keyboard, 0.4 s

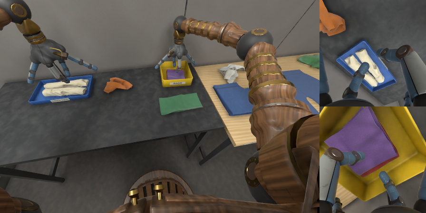R 121 579 774, 1 100 -6, -16 6 98, 54, tips 0 -37 179, 146 0 157, 0 37 179, -146 0 157. L -470 421 487, 0 100 0, 34 0 -94, 31, tips 0 25 179, 144 0 159, 0 -25 179, -146 0 157. Base. Head -10 54. Camera 644, 0 81 58, 100 0 0

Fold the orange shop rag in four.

R> r35 s1 i2 e1 x1 L> x1
